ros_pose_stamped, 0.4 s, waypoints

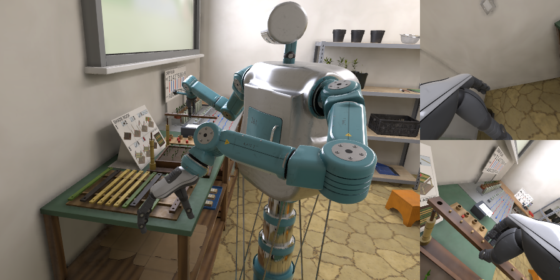R 83 -787 1050, 0 -1 -100, -53 -85 0, 19, tips 15 30 126, 22 64 127, 4 64 127. L 515 211 1052, 0 0 -100, -100 0 0, 96, tips 15 12 123, 21 -106 124, 4 -106 125. Base. Camera 677 797 1456, -39 -86 -32, -91 41 3
right_pose: {position: {x: 0.0826, y: -0.7874, z: 1.0500}, orientation: {x: 0.962, y: -0.274, z: 0.003, w: 0.003}}
right_gripper: {position: 0.0192}
right_thumb: {thumb_x: 0.0148, thumb_y: 0.0296, thumb_z: 0.1258}
right_index: {index_x: 0.0219, index_y: 0.0640, index_z: 0.1273}
right_middle: {middle_x: 0.0037, middle_y: 0.0637, middle_z: 0.1268}
left_pose: {position: {x: 0.5146, y: 0.2111, z: 1.0517}, orientation: {x: 0.707, y: -0.707, z: 0.000, w: 0.000}}
left_gripper: {position: 0.0960}
left_thumb: {thumb_x: 0.0152, thumb_y: 0.0120, thumb_z: 0.1231}
left_index: {index_x: 0.0212, index_y: -0.1057, index_z: 0.1242}
left_middle: {middle_x: 0.0041, middle_y: -0.1062, middle_z: 0.1253}
base: {forward: 0.0000, left: 0.0000, turn_left: 0.000}

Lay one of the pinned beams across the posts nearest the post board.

right_pose: {position: {x: 0.0844, y: -0.7875, z: 1.0450}, orientation: {x: 0.963, y: -0.269, z: 0.000, w: 0.010}}
right_gripper: {position: 0.0044}
right_thumb: {thumb_x: 0.0151, thumb_y: 0.0427, thumb_z: 0.1225}
right_index: {index_x: 0.0222, index_y: 0.0580, index_z: 0.1263}
right_middle: {middle_x: 0.0045, middle_y: 0.0574, middle_z: 0.1245}
left_pose: {position: {x: 0.5148, y: 0.2113, z: 1.0519}, orientation: {x: 0.707, y: -0.707, z: 0.000, w: 0.000}}
base: {forward: 0.0000, left: -0.0001, turn_left: 0.000}
